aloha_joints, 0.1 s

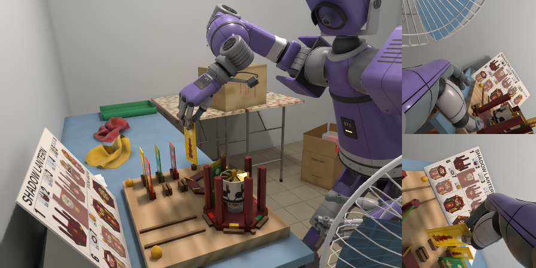R joints 151 27 -116 115 -115 73 -116, 535 -81 258, 20 -41 -89, 93 35 5, 0, tips 16 40 124, 24 54 125, 7 52 125, -10 42 57. L joints -21 13 26 134 100 -28 18, 340 229 113, 56 -82 -7, -81 -57 11, 70, tips 15 -4 124, 21 -89 126, 4 -89 125, -12 -90 122. Torso joints 424. Base. Camera 777 644 486, -33 -89 -32, -93 37 -5
[-0.373, 0.223, 0.445, 2.338, 1.745, -0.490, 0.313, 0.73, 0.015, -0.004, 0.124, 0.021, -0.089, 0.126, 0.004, -0.089, 0.125, -0.012, -0.090, 0.122, 2.635, 0.476, -2.033, 2.012, -2.003, 1.280, -2.031, 0.00, 0.016, 0.040, 0.124, 0.024, 0.054, 0.125, 0.007, 0.052, 0.125, -0.010, 0.042, 0.057, 0.424, 0.000, 0.000, 0.000]

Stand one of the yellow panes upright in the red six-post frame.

[-0.374, 0.225, 0.446, 2.342, 1.742, -0.488, 0.319, 0.73, 0.015, -0.005, 0.124, 0.021, -0.089, 0.126, 0.004, -0.089, 0.125, -0.012, -0.090, 0.122, 2.644, 0.471, -1.939, 2.006, -1.950, 1.233, -2.180, 0.00, 0.017, 0.055, 0.118, 0.022, 0.046, 0.122, 0.006, 0.044, 0.121, -0.010, 0.043, 0.056, 0.423, 0.000, 0.000, 0.000]
